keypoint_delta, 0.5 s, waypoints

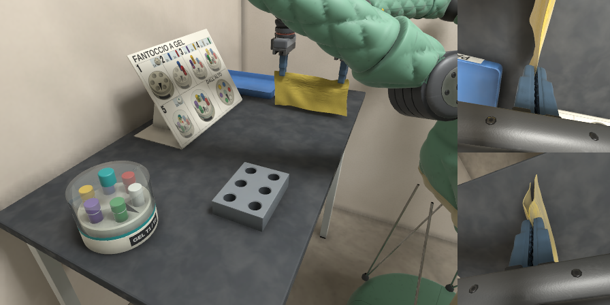R 367 336 977, -1 100 0, -54 0 -84, 2. L 185 336 1069, 0 100 0, -45 0 -90, 2. Base. Camera 474, -1 53 85, 100 3 0

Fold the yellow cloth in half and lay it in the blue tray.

R447445568488501480493499488 L443444565494499488499501496 B500500500
